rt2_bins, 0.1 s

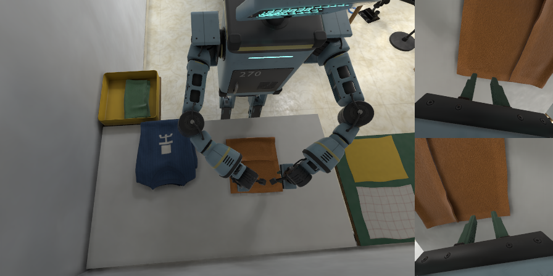R 503 -105 96, -14 1 -99, 99 0 -14, 33. L 504 103 96, -14 0 -99, -99 1 14, 31. Base. Camera 658 -280 1114, -35 3 -94, 6 100 1

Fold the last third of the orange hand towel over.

0 131 127 124 128 125 128 167 132 128 124 128 125 128 167 128 128 128
